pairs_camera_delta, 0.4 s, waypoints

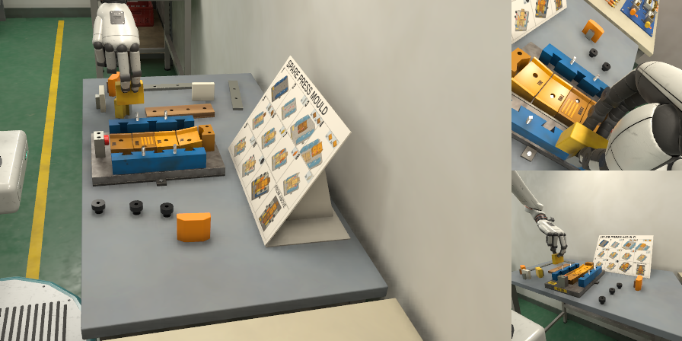R -327 -228 1456, -7 83 55, 25 55 -80, 19, tips 21 45 177, 34 86 178, 9 87 178, -15 60 80, -31 59 72. Base. Camera 750, 6 -85 -52

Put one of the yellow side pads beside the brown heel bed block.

position x=-11 y=+60 z=-26 rotation rx=-0.6 ry=+1.4 rz=+0.9 grip=-15 thumb thumb_x=+3 thumb_y=+25 thumb_z=-8 index index_x=-2 index_y=-12 index_z=-4 middle middle_x=-1 middle_y=-10 middle_z=-4 ring ring_x=+0 ring_y=+0 ring_z=+0 little little_x=+1 little_y=-1 little_z=+0 | base forward=+0 left=+0 turn_left=+0.0
